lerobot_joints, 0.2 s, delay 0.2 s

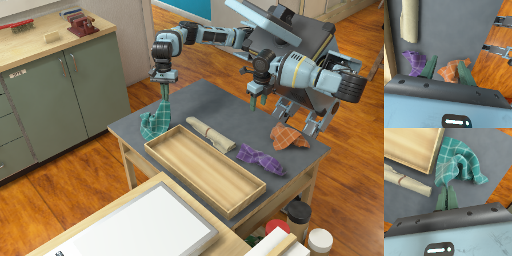R joints 142 30 -96 67 104 -87 3, 661 -205 992, 17 15 -98, 57 -82 -3, 3. L joints 152 38 -94 111 -62 90 -16, 438 127 1003, -1 -9 -100, -100 1 1, 51. Torso joints 307. Base. Camera 1425 945 1890, -48 -62 -62, -76 65 -6
{"right_j1.pos": 142.2, "right_j2.pos": 30.1, "right_j3.pos": -95.6, "right_j4.pos": 66.5, "right_j5.pos": 104.4, "right_j6.pos": -87.2, "right_j7.pos": 2.6, "right_grip.pos": 3, "left_j1.pos": 151.9, "left_j2.pos": 37.6, "left_j3.pos": -93.7, "left_j4.pos": 111.3, "left_j5.pos": -62.4, "left_j6.pos": 89.8, "left_j7.pos": -16.5, "left_grip.pos": 46, "t1.pos": 306.7, "forward.pos": 0.0, "left.pos": 0.0, "turn_left.pos": 0.0}

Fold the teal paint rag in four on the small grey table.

{"right_j1.pos": 145.3, "right_j2.pos": 34.8, "right_j3.pos": -91.1, "right_j4.pos": 70.0, "right_j5.pos": 107.7, "right_j6.pos": -91.6, "right_j7.pos": -9.8, "right_grip.pos": 5, "left_j1.pos": 149.0, "left_j2.pos": 38.1, "left_j3.pos": -90.8, "left_j4.pos": 111.0, "left_j5.pos": -61.6, "left_j6.pos": 83.7, "left_j7.pos": -16.3, "left_grip.pos": 46, "t1.pos": 307.6, "forward.pos": 0.0, "left.pos": 0.0, "turn_left.pos": 0.0}
